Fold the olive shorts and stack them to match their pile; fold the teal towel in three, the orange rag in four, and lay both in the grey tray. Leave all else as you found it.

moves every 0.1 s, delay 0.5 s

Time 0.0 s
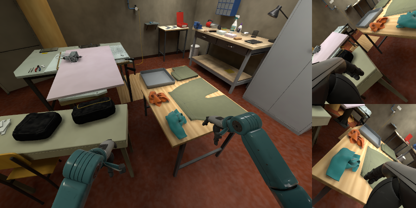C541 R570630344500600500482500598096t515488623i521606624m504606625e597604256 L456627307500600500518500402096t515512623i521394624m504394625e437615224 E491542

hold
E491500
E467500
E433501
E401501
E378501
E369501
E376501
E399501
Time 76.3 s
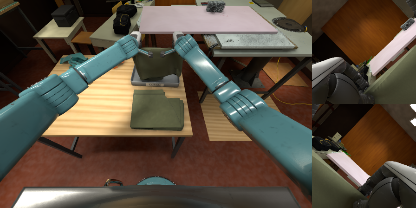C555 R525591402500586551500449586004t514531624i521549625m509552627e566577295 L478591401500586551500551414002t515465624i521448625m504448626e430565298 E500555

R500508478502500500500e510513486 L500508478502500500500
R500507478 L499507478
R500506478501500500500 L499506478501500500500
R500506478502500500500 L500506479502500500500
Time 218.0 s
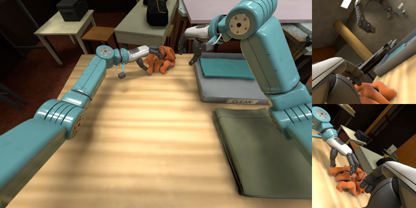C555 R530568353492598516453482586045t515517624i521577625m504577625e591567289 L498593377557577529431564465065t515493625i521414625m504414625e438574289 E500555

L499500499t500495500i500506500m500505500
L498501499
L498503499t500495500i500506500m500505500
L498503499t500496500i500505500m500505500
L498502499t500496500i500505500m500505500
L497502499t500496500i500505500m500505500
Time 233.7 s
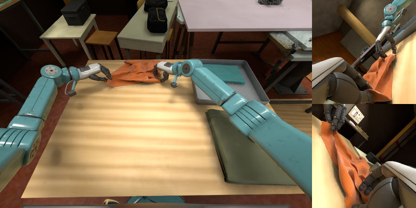C555 R505617377477595521430469564021t516531623i521565624m504570625e571576292 L439610367544584533433555450000t515461626i521447626m505450627e406583271 E500555

R499501494495496494500t499494502 L501501494
R499501494495496494500t499496502 L501501494
R500501495496496494500t500496502i500501501 L501501495
R500501496496496495500t500497501m500500501 L501501495
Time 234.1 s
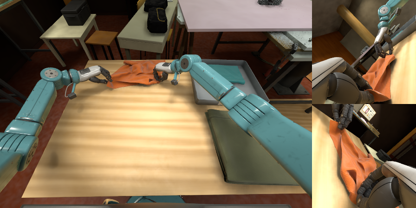C555 R505618375485598512423481561005t516541621i521558623m504564624e568572294 L440611365544584533433555450000t515461626i521447626m505450627e405585269 E500555

R500502496496497496500m500499501 L501501496
R500501497497498496500 L501501497
R499502498
R500502499 L500500499
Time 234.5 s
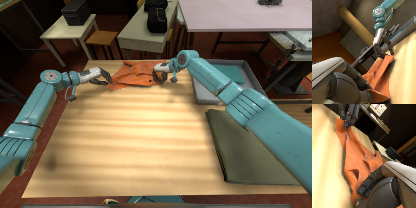C555 R505619372493600505418492557013t515535624i521560624m504564624e565569296 L441612362544584533433555450000t515461626i521447626m505450627e404586266 E500555

hold
hold
Rt500499500
hold
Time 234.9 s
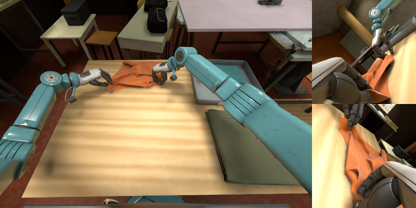C555 R505619371498600501416498555014t515533624i521561625m504563625e563566297 L441612361544584533433555450000t515461626i521447626m505450627e403587265 E500555

hold
Rt500503500i500498500m500499500
Rt501514496i500492497m500496498
Rt503524491i500485494m500492497
Rt503529487i499481492m501490496
Rt503523489i499484493
hold
R500501500t504520490i499482492m500493498
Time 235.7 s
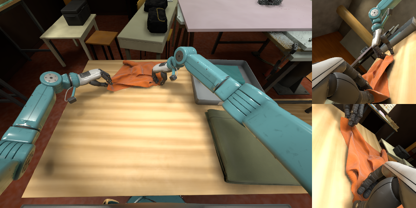C555 R505619371498600501416498555013t515533624i521560625m504563625e563567297 L441612361544584533433555450000t515461626i521447626m505450627e403587265 E500555

hold
hold
Rt507516492i502483492m500494498
Ri502482492
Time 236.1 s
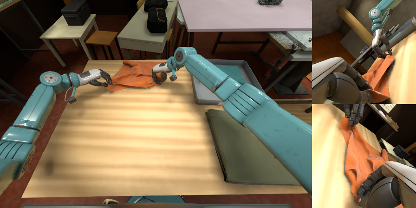C555 R505619370498600501416498555000t515546620i521555624m505557623e563567297 L441612361544584533433555450000t515461626i521447626m505450627e403587265 E500555

Rt506517492
Ri496488494m501493497
Ri496491496
Rt501490506i498505504m500498502
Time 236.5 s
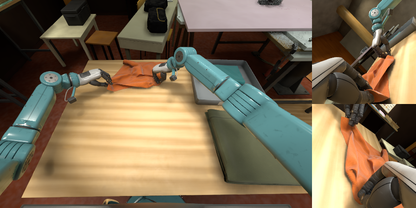C555 R505619370498600501416498555000t512550618i518554624m504554623e563567297 L441612361544584533433555450000t515461626i521447626m505450627e403587265 E500555

Rm500498502
Rt502492505i500502502m500497501
Rt503495504i500499501m500495500
Rm500494500
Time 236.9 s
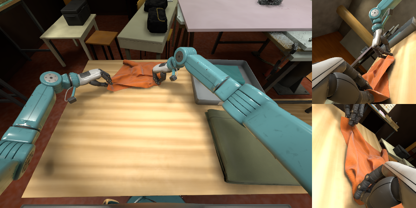C555 R505619370498600501416498555000t514553618i522546621m504555623e563567297 L441612361544584533433555450000t515461626i521447626m505450627e403587265 E500555

Rt503496503i500498500m501493500
R501499500501501501500t503502499i499494498m501495497
R501496499501502502500t505515493i497485493m502490494
R501491499502504504500t506529485i496477488m502484491
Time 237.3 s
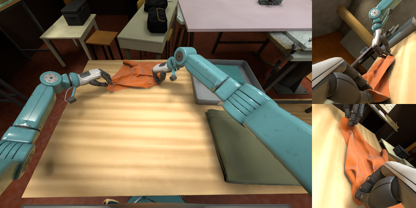C555 R505619370498600501416498555000t512551621i521549624m504554626e563567297 L441612361544584533433555450000t515461626i521447626m505450627e403587265 E500555

R501488500503505505500
R500488500504505504500
R500490499503504504500t506528485
R500493499502503503500
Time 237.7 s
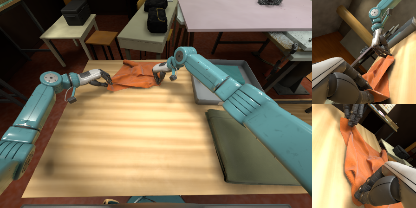C555 R505618370497600502417497556000t513551623i522548625m503552627e565568297 L441612361544584533433555450000t515461626i521447626m505450627e403587265 E500555

R501496500
Rt503491502i500504501m502500499
hold
Rt502492501
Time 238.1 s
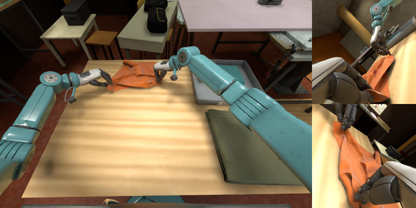C555 R505614370492599507421489561000t513552623i522546624m502551627e570570295 L441612361544584533433555450000t515461626i521447626m505450627e403587265 E500555

Rt502501498i500497499m500495497
Rt502505497i500495498m500494497
Rt501502498i500498499m500495498
Rt501496501i501503501m500498499
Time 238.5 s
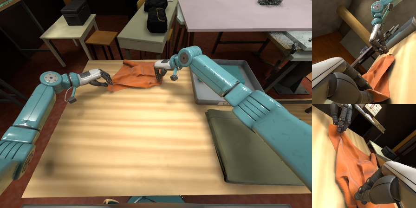C555 R505612370490599508423487562000t513551622i522548625m504552627e571570295 L441612361544584533433555450000t515461626i521447626m505450627e403587265 E500555

Rt500496501
Rt500495501i502504502m500499500
R499500500501502501500t499486502i503511503m500508501
R499499501502504502500t499471503i503526505m498522503
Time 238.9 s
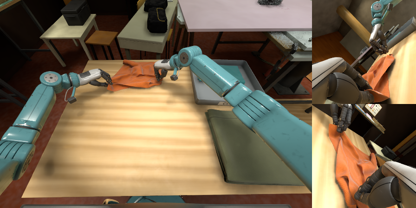C555 R505612370490599508423487562000t513550621i522546624m503552626e571570295 L441612361544584533433555450000t515461626i521447626m505450627e403587265 E500555

R500499502503505503500t499467502i503532503m499527501
R500499503504506503500t500475500i501524500m501519499
R499499502504506503500t501487500i499515498m502510498
R499499502504506503500t502495500i498506497
R499500503504507504500i497503498m501502499
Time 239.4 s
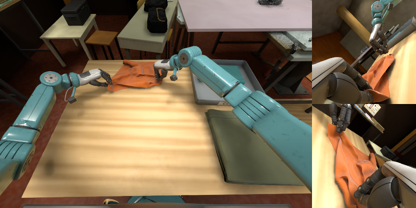C555 R505612370489599510425485564005t512538623i525555627m502560627e572571294 L441612361544584533433555450000t515461626i521447626m505450627e403587265 E500555

R499499503504507504500
R499499502504506503500
R499499502504506503500t501501501
R499500502504506503500
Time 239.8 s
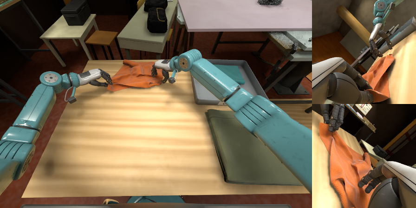C555 R504612372485598516431478569051t513513623i525579627m503579626e574574292 L441612361544584533433555450000t515461626i521447626m505450627e403587265 E500555

R499499502504506503500t501501501i499499499m500499500
R499499502504506503500
R499499502503505503500t501500500
R499500501502504502500
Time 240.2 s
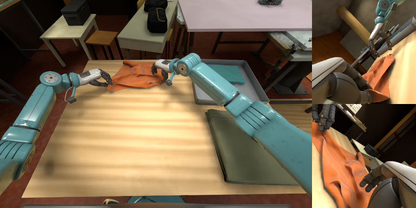C555 R504611373482596523439471574052t514513623i522580626m504580626e574578290 L441612361544584533433555450000t515461626i521447626m505450627e403587265 E500555

R499499501502503501500
R499500500501501501500
hold
R501501500
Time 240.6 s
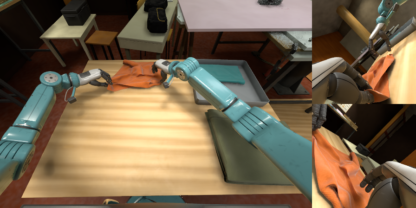C555 R503611374480593529447464577050t515514624i522579625m504579626e574581288 L441612361544584533433555450000t515461626i521447626m505450627e403587265 E500555

hold
hold
R500501500e500496500 L500501500
Re498492498 Le504494500
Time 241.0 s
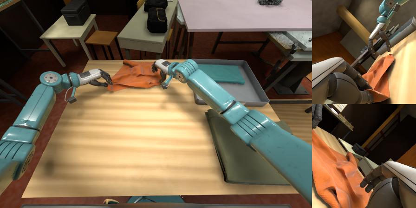C555 R503611374479593531450462578050t515514624i521579625m504579626e573582287 L441612361544584533433555450000t515461626i521447626m505450627e403587265 E500555

Re496488497 L500501500e506490501
Re494486495 Le508486501
R500502500e493483495 Le510483502
Re492480494 Le511480503
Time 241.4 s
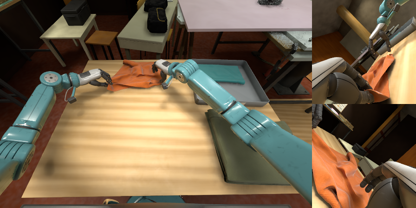C555 R503611375479593531449463578050t515514624i521579625m504579626e573582287 L441612361544584533433555450000t515461626i521447626m505450627e404587265 E500555

R500501500e490478495 Le512478504
Re489477495 Le512476505
R500500500e490477496 Le512476506
Re490479497 L500500500e511477506
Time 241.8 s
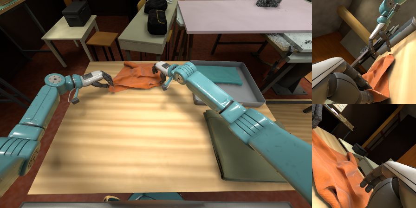C555 R503617378479593531449463578050t515514624i521579625m504579626e571582288 L441618364544584533433555450000t515461626i521447626m505450627e407587268 E500555

Re491481498 Le510479507
R500500499e492485498 L500499500e508482506
R500498500e495490499 Le505487504
Re498495500
